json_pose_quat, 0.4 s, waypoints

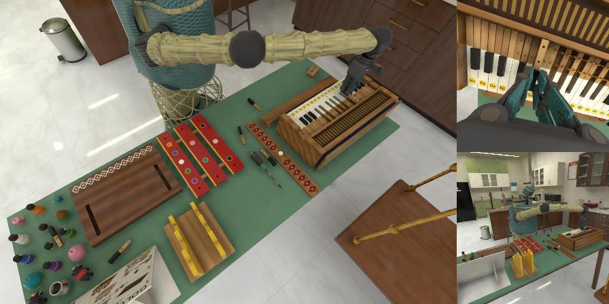R 863 192 160, 0 0 -100, -28 -96 0, 12. Base. Camera 904 -714 890, -31 38 -87, 79 62 -1
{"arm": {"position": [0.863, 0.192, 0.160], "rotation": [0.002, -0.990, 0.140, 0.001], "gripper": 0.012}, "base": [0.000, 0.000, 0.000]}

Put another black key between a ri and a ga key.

{"arm": {"position": [0.863, 0.192, 0.149], "gripper": 0.007}}
